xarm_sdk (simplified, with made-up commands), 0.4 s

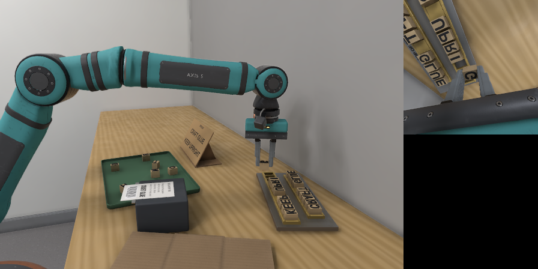R 874 -321 893, 0 0 -100, -81 59 0, 25. Base. Camera 376 -931 1191, 43 86 -27, 89 -45 -2
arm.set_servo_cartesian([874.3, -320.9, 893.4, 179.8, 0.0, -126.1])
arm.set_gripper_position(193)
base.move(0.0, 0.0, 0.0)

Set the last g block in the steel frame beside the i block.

arm.set_servo_cartesian([891.4, -338.5, 886.8, 180.2, 0.1, -118.3])
arm.set_gripper_position(0)
